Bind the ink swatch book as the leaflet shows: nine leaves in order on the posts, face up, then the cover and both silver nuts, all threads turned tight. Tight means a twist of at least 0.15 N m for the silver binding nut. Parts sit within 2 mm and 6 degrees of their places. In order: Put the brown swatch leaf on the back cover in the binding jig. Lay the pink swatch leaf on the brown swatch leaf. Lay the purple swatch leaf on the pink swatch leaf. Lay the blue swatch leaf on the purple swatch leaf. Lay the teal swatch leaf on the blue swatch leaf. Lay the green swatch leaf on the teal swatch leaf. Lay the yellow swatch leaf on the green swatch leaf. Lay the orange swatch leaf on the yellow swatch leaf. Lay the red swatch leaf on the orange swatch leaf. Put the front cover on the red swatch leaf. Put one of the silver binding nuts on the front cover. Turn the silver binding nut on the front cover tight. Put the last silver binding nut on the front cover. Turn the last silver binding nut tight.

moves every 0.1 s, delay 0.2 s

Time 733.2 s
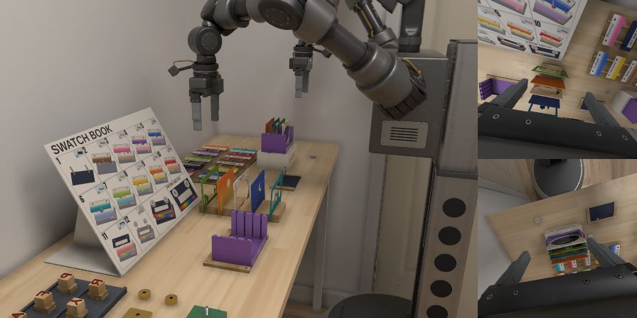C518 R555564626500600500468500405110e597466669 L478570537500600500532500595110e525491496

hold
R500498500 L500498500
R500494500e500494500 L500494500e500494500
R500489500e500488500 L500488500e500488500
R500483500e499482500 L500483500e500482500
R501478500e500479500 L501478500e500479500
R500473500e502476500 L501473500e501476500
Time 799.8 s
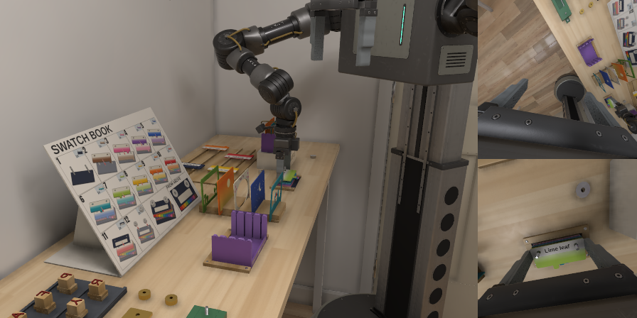C518 R536621578500600500530500595100e493525614 L541519436500600500457500590110e603441440

hold
hold
hold
hold
R496489502500498500500
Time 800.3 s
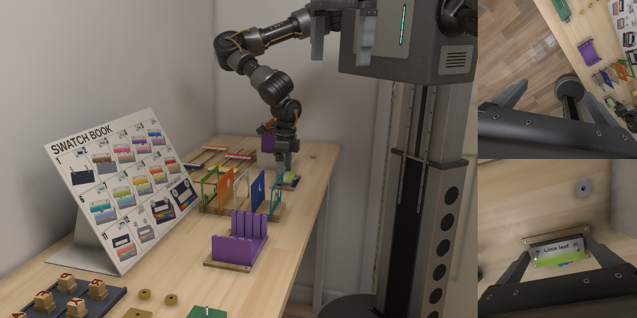C518 R536621578500600500530500595110e493526614 L541520436500600500457500590110e603441440

R492480504500495500500
R489478504500490500500
R488483505500485500500
R487488506500482500500
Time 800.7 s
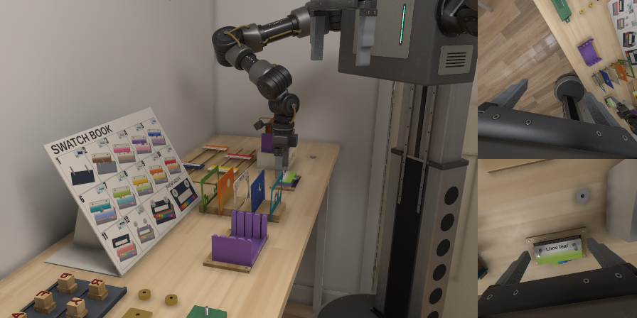C518 R534617579500600500527500596110e492522615 L541519436500600500457500590110e603441440

R486490507500481500500
R484492507500481500500
R483493507500481500500e497486515
R482494508500481500500
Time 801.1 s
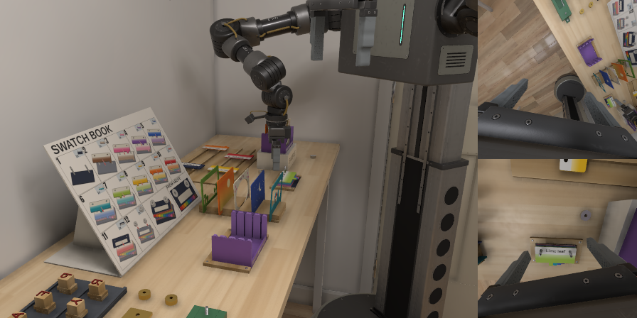C518 R528611581500600500500500600110e490516620 L541520436500600500457500590110e603441440

R482494508500481500500
R481496508500481500500
R480497508500481500500
R480498509500481500500
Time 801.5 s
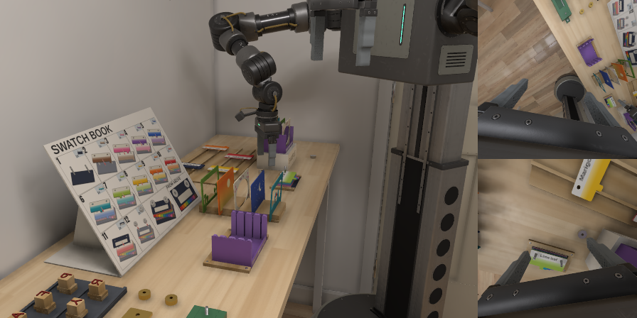C518 R521609584500600500473500596110e489511626 L541520436500600500457500590110e603441440

R480498510500481500500
R478499510500481500500
R478499509500481500500
R477500510500481500500
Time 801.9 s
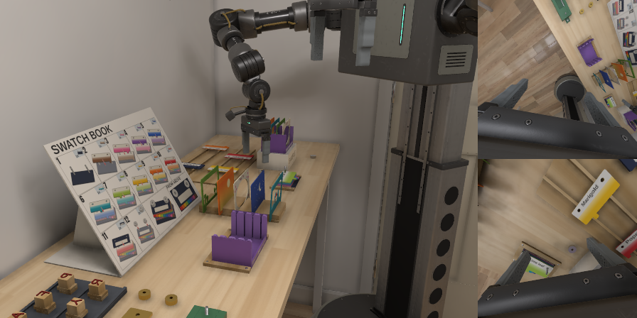C518 R512608587500600500448500586110e489508634 L541519436500600500457500590110e603441440

R477501510500481500500
R476502511500481500500e501492512
R475502511500482500500
R474502511500482500500
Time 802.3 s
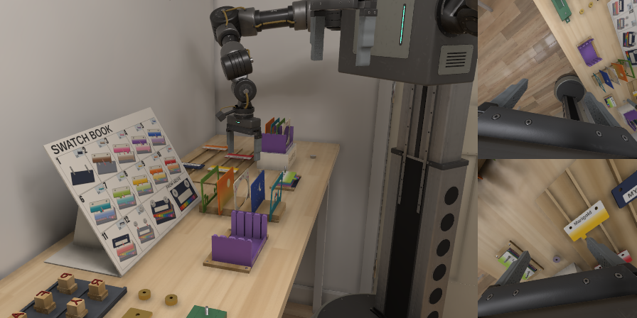C518 R503608591500600500427500569110e489506640 L541519436500600500457500590110e603441440

R475504510500482500500
R475509510500482500500
R477515510500484501500
R484517508500488501500
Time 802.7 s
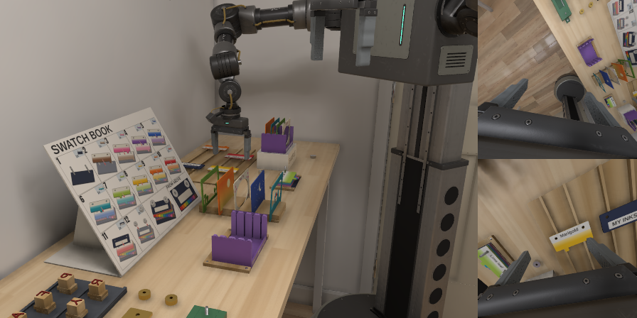C518 R492610595501600500412500548110e490504644 L541519436500600500456500590110e603441440

R491515504500492500500
R496509502
hold
hold
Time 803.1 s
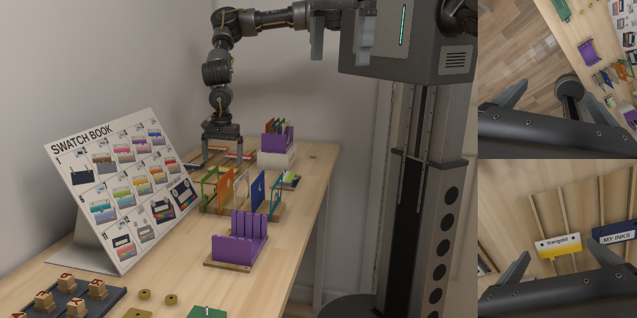C518 R486616598501600501406500534110e490506644 L541519436500600500457500590110e603441440

R501500500
hold
R501504500
R501511499
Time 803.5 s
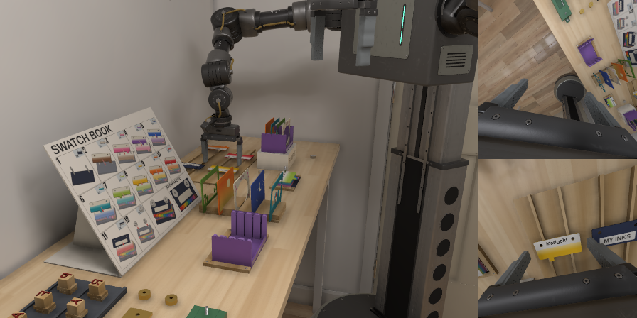C518 R486616598500600501406500534110e490507644 L541519436500600500456500590110e603441440

R500515499500499500500e502514500
R500515500e503516502
R500510501
R500506500
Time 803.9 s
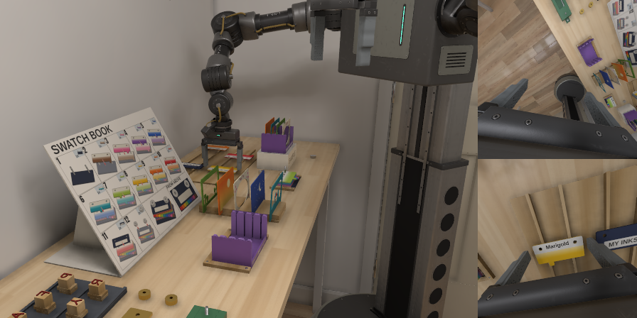C518 R486621597500600500406500533110e491510643 L541520436500600500457500590110e603441440

hold
hold
R500499500500500500497
hold
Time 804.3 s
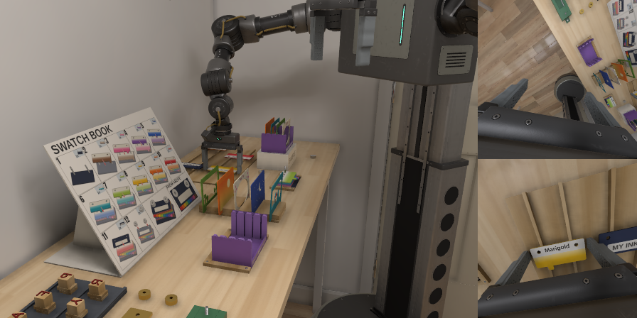C518 R486623597500600500406500533110e491513643 L541519436500600500457500590110e603441440

hold
R500500500499500500497
hold
R501500500500500500497
hold
